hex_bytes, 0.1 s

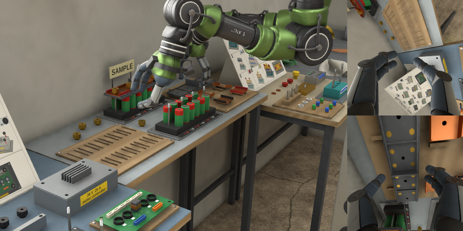R 84 557 1810, 0 100 0, 83 0 -55, 85, tips 0 -52 146, 12 51 147, -12 50 147. L -72 401 1153, -51 76 40, 21 56 -80, 34, tips 0 26 146, 12 -25 147, -12 -25 147. Base. Camera 1463, 1 37 93, 100 -2 0

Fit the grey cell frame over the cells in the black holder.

7FE800831800800800527800800800800800800800800800800800800800800800BBA800800800800800800800800800800800800
